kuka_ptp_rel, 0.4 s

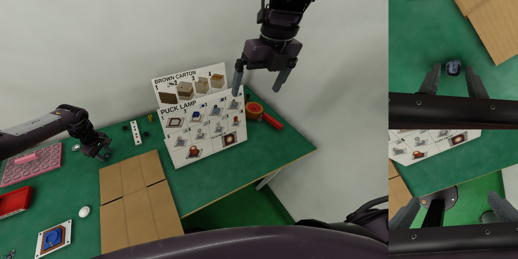R joints -21 146 40 105 -78 50 142, 445 -235 438, 0 0 -100, 0 -100 0, 110. L joints 81 38 -115 54 -61 12 -5, 574 368 22, 0 0 -100, -90 43 0, 40. Torso joints 785. Base. Camera 132 -11 690, 62 -10 -78, -16 -99 0

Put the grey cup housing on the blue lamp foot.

L: PTP_REL {A1 -0.34, A2 -0.27, A3 -0.04, A4 -0.48, A5 0.27, A6 0.09, A7 -0.07}
